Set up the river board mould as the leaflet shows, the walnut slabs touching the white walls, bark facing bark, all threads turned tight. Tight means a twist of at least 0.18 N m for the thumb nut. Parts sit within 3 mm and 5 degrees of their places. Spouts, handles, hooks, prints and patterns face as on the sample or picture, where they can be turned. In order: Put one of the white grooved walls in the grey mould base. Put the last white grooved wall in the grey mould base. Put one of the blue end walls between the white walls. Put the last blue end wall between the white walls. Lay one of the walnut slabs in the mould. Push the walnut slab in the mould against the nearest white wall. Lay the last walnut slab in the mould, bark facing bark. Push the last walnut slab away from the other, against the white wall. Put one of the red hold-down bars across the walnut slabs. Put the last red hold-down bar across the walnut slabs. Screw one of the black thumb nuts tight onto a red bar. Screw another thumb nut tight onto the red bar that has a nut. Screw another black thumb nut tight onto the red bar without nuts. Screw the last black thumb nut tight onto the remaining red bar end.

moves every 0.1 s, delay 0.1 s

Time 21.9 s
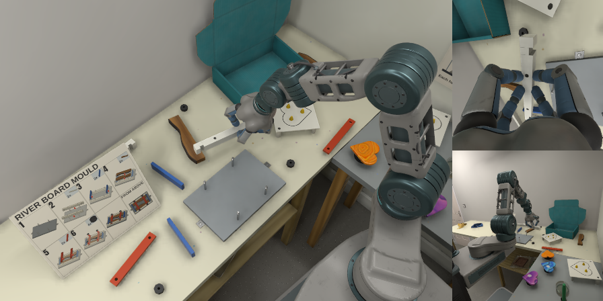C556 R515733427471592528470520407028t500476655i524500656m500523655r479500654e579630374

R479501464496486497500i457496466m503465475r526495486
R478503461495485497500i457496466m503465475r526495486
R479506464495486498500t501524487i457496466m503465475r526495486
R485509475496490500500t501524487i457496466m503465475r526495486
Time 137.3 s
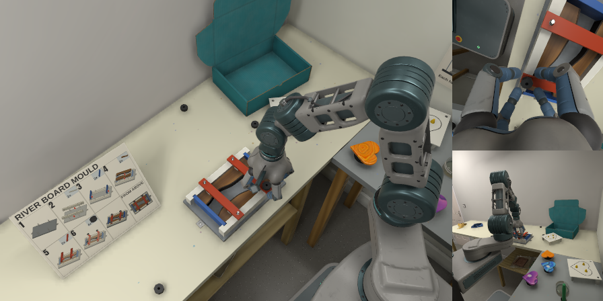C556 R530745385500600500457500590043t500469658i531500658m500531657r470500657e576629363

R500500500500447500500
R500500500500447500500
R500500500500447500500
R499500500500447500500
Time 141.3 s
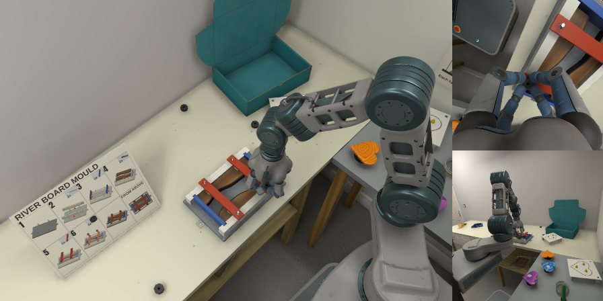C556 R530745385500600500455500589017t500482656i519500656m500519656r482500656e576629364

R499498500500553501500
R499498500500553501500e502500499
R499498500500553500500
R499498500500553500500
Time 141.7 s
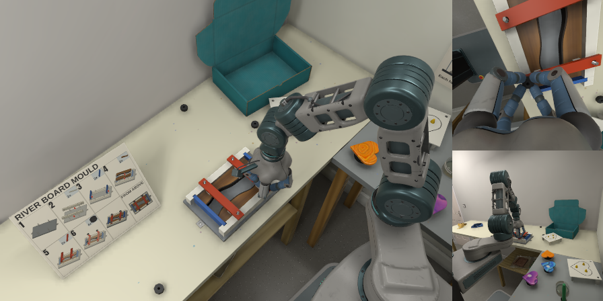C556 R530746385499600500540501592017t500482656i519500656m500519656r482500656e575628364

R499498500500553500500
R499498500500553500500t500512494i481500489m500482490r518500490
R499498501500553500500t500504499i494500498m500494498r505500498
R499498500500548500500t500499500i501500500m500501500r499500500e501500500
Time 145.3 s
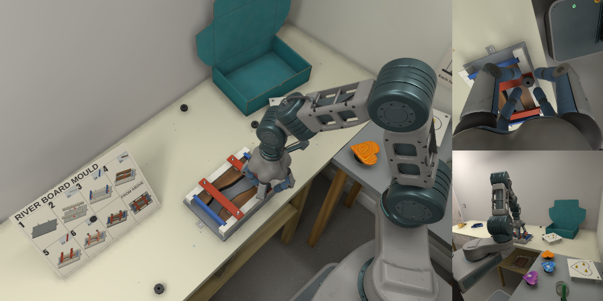C556 R530745385500600499475499403041t500470657i531500658m500530657r470500657e577630364

R500499500500447501500t500511500i488500500m500488500r511500500
R499500500500447500500
R500500500500460500500t500505500i495500500m500495500r505500500
R501500500501482500500t500505498i490500496m500490496r509500497
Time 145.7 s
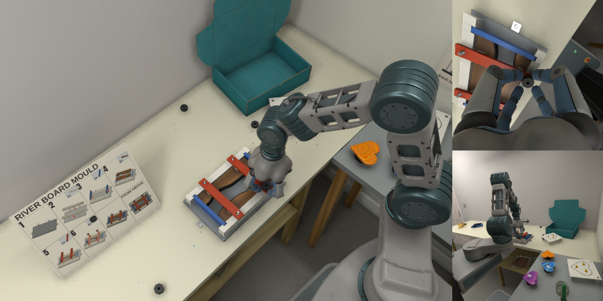C556 R530745385499600499543500409031t500475657i525500658m500525658r474500657e578631364

R500500500t500511494i481500490m500481490r518500491
R499500500500500500500t500517491i474500485m500474485r525500486
Rt500515493i476500487m500476487r523500487
Ri476500486m500476486r523500487
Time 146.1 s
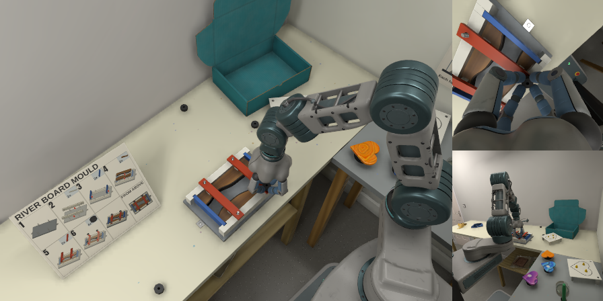C556 R530745385500600500564500424018t500481656i518500656m500518656r481500656e578630364

R500499500500514500500t500514493i475500486m500475486r524500486
R500499500500535500500t500516492i474500484m500474484r525500485
R500499500500549500500t500516491i473500483m500473483r526500484
R500499500500553500500
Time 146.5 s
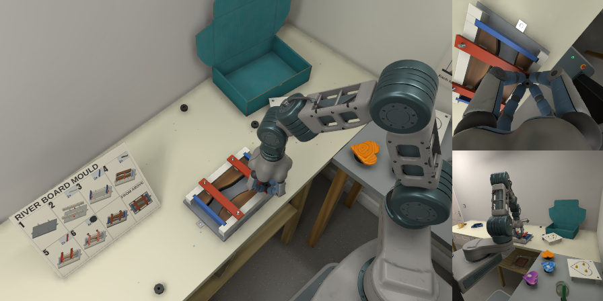C556 R530745385500600500545500411018t500482656i518500656m500518656r482500656e578630364

R499499500500553500500
R499499500500553500500
R500499500500553500500
R500499500500553500500e501501500
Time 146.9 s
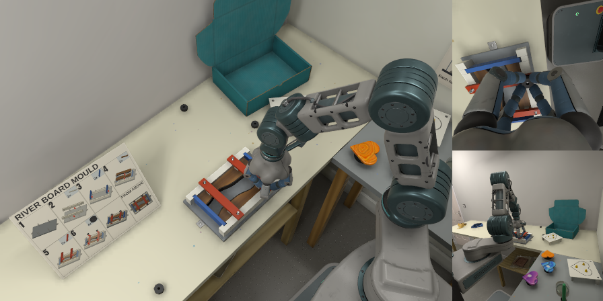C556 R530745385500600500469500405017t500482656i518500656m500518656r482500656e577630364

R500499500499553500500
R500499500499553500500
R500499500500553500500
R500499500500553500500
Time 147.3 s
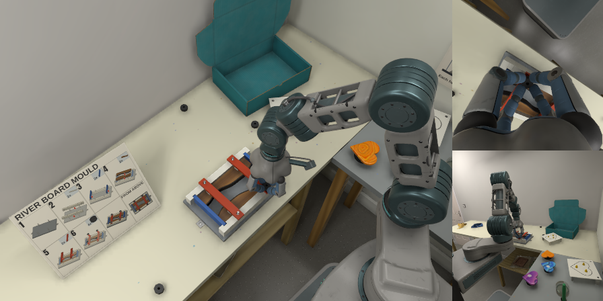C556 R530745385500600500411499455017t500482656i518500656m500518656r482500656e577630364

R500499500500553500500
R500499500499553500500
R500499500499553500500
R500499500500553500500e500502500
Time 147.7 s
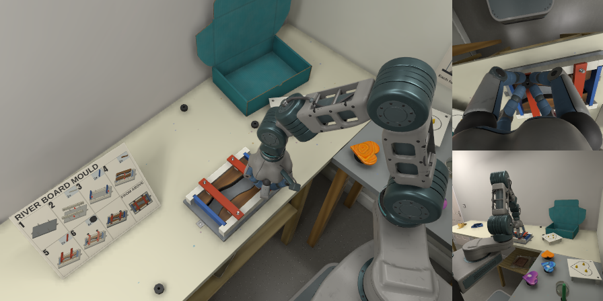C556 R530745385499600500402499522017t500482656i518500656m500518656r482500656e577629364

R500499500500553500500
R500499500500553500500
R500499500499553500500
R500499500500553500500
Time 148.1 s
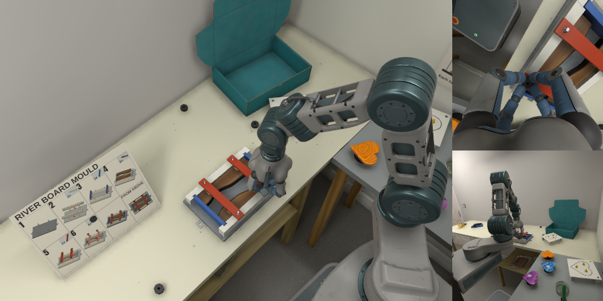C556 R530745385499600500446500584017t500482656i518500656m500518656r482500656e576629364

R500499500500553500500
R500499500500553500500
R500499500500553500500
R500499500500553500500
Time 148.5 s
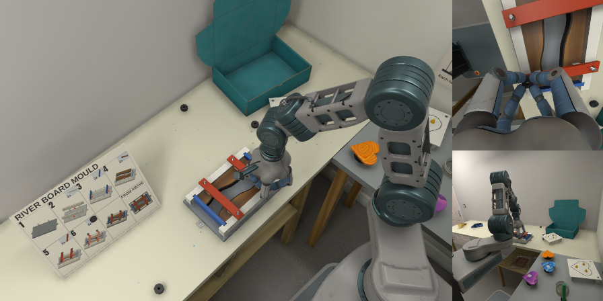C556 R530745385500600500522500598017t500482656i518500656m500518656r482500656e576628363

R500499500500553500500e502500500
R500499500500553500500t500515492i474500484m500474484
R500499500500553500500t500507497i487500494m500487494r513500494
R500499500500553500500t500499500i501500500m500501500r499500500
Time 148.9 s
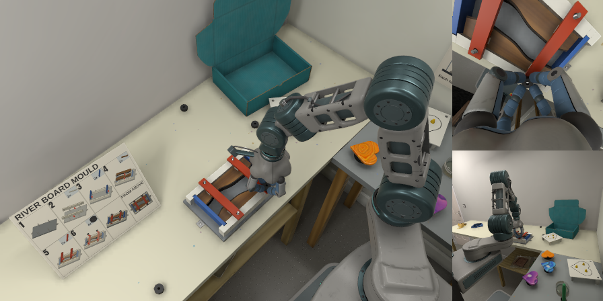C556 R530745385500600500589500545017t500482656i518500656m500518656r482500656e575628364

R500499500500540500500t500498500i502500500m500502500r498500500
R500499500500519500500t500496500i504500500m500504500r496500500
Rt500491500i510500500m500510500r491500500
Rt500491501i510500500m500510500r490500500
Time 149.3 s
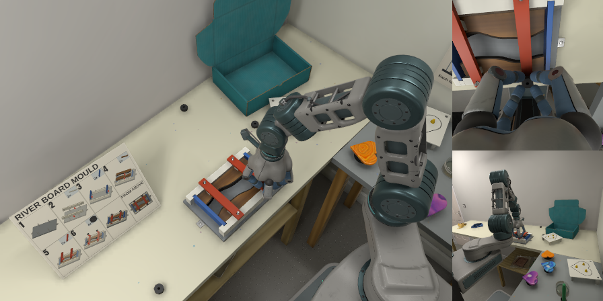C556 R530745385500600500600500491023t500479656i521500657m500521657r479500657e575627363

Rm500507500r493500500
R500500500500496500500r497500501
R500500500500478500500i501500501
R500500500500458500500
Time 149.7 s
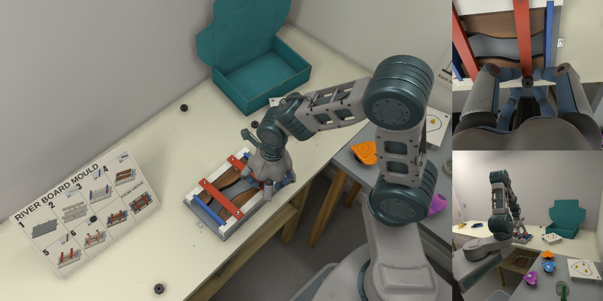C556 R530745385500600500600500493041t500470657i530500657m500530657r470500657e575627363

R500500500500449500500
R500500500500447500500
R500500500500447500500
R500500500500447501500
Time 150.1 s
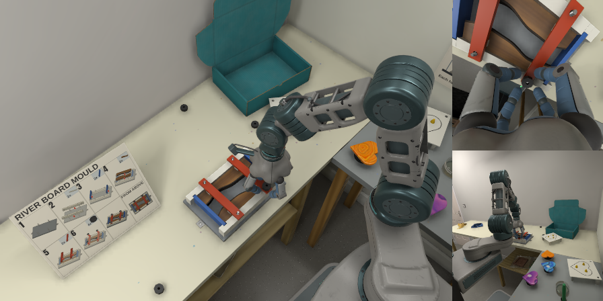C556 R530745385500600500582500558041t500470657i531500658m500530657r470500658e575628363

R500500500500447501500
R500500500500447500500
R500500500500447500500e503504501
R500500500500447500500
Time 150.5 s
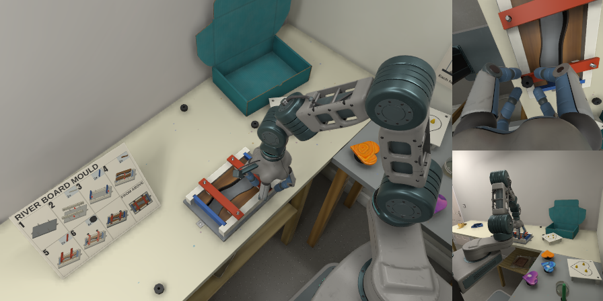C556 R530745385499600500517500599041t500470657i531500658m500530657r470500658e576628363

R501500500500447500500
R500500500500447500500
R499500500500447500500
R500500500501447500500
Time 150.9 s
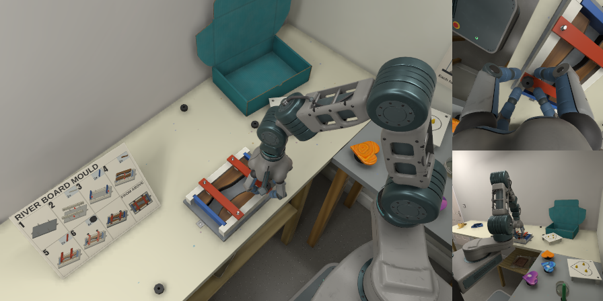C556 R530745385500600499442500582041t500470657i531500658m500530657r470500658e577629364

R500500500501447500500
R500500500500447500500
R500500500500447500500
R500500500500447500500
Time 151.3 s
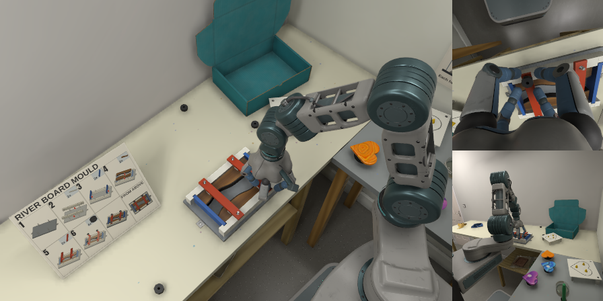C556 R530745385500600500403500526041t500470657i531500658m500530657r470500658e577629364

R500500500500447500500
R500500500500447500500
R500500500501447500500
R500500500501448500500e504504499
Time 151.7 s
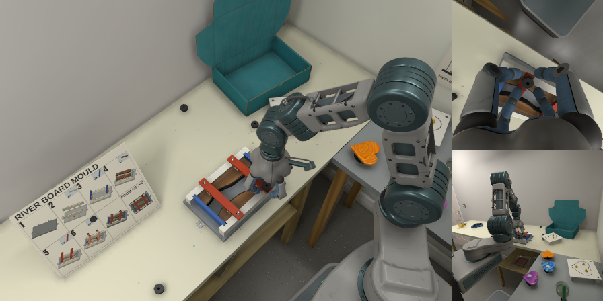C556 R530745385500600499419499442041t500470657i531500658m500530657r470500658e577629364

R500500500500448500500
R501500500500447500500
R499500500500447500500
R500500499500447500500t500505501i493500500m500495501r507500500
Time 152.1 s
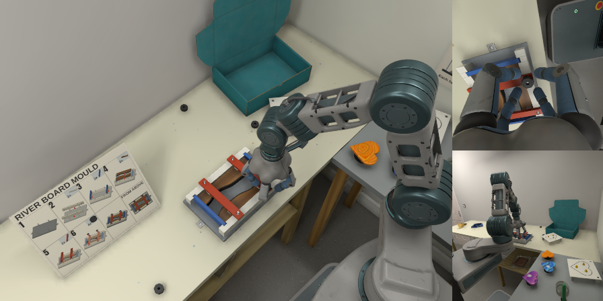C556 R530745385500600500483500401041t500470657i531500658m500530657r470500658e578630364

R501500500500447501500t500511501i488500500m500489501r512500500
R500500500500451501500t500511500m500489500
R500500500500469500500t500505498i491500497m500492497r509500497
R500500500500488500500t500501500i497500500m500496500r503500500
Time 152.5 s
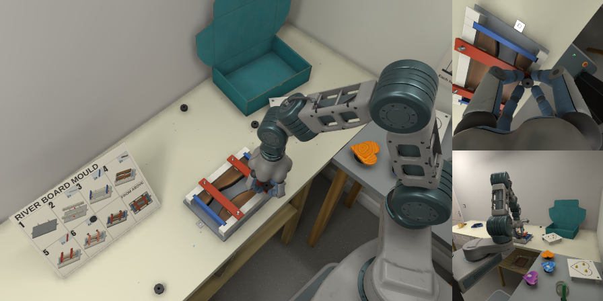C556 R530745385499600500556500417024t500479658i521500658m500522658r479500658e578630364

Rt500506497i491500496m500492496r508500496
R500499500t500512494i483500491m500484492r517500491
R500499500500504500500t500518490i474500484m500475485r526500484
R500499500500523500500t500517491i475500485m500476486r525500485
